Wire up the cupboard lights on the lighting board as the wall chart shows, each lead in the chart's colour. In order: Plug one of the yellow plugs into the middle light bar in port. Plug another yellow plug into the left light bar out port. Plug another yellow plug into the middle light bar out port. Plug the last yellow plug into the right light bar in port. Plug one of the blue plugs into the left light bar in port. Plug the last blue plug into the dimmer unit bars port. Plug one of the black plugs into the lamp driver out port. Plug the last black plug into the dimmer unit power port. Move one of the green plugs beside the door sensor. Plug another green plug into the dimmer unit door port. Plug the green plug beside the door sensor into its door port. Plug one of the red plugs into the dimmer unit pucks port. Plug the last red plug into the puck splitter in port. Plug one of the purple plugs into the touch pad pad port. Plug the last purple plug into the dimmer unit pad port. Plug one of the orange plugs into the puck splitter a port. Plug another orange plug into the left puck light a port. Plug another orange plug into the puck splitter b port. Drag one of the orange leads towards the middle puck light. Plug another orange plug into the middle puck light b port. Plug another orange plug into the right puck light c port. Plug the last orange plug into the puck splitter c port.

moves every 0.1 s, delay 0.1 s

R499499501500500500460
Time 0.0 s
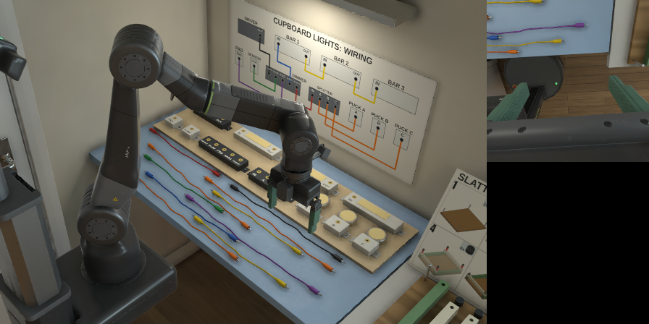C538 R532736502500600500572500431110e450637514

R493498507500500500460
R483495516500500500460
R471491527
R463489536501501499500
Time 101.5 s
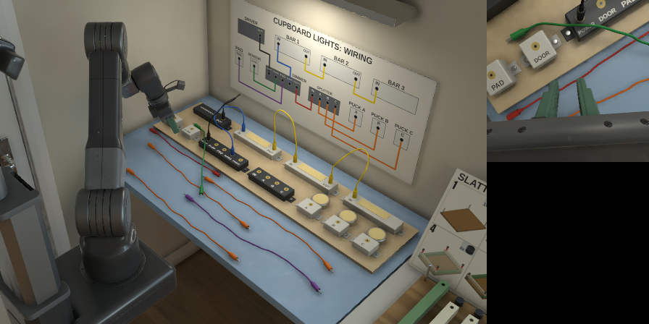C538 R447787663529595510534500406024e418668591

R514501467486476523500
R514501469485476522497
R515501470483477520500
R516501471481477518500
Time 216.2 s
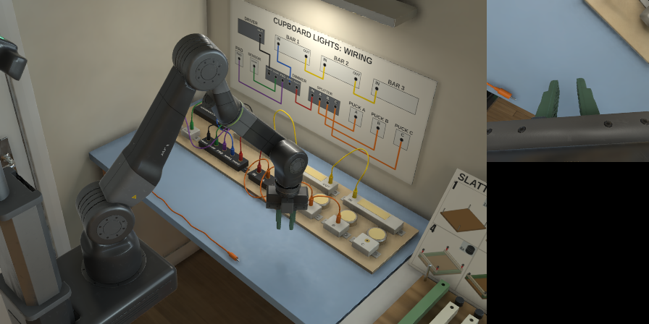C538 R532788547500600491600500500024e479655541

R463502496473478496500
R462502496474477494500
R461503496474477492500
R460505496475478490500
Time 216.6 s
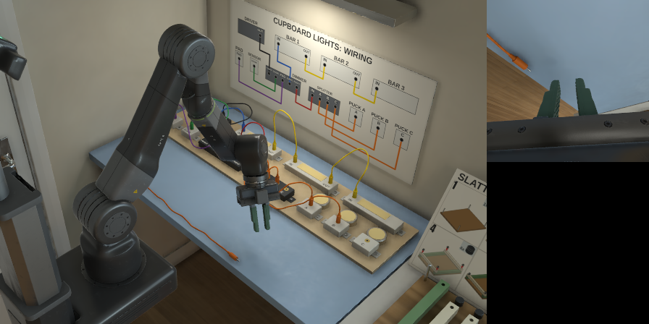C538 R516789545516587454594500533021e470655554

R457508495477479488500
R456511495479480487500
R462512496484483489500
R470511497490488492500
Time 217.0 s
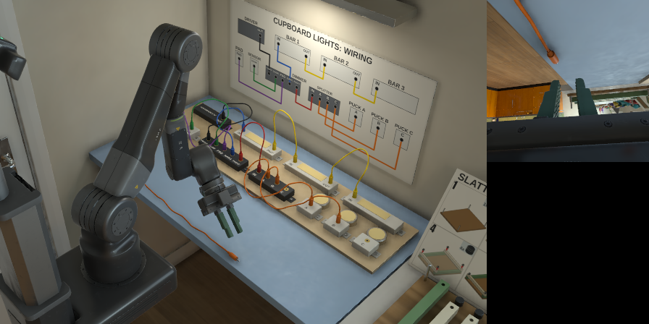C538 R497793544547563438579500561021e462664574

R483507497495495496500
hold
R500500498500500500500
hold
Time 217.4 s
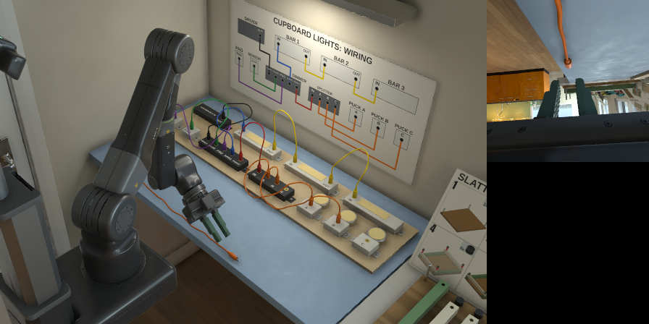C538 R492795543555556438574500567021e457672587

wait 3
R500500499
hold
R500501499
hold
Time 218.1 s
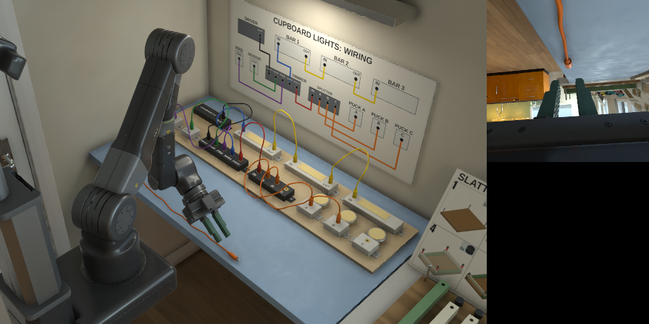C538 R492795543555556438574500567021e457673587

hold
R500499499
R504502496
R510509489
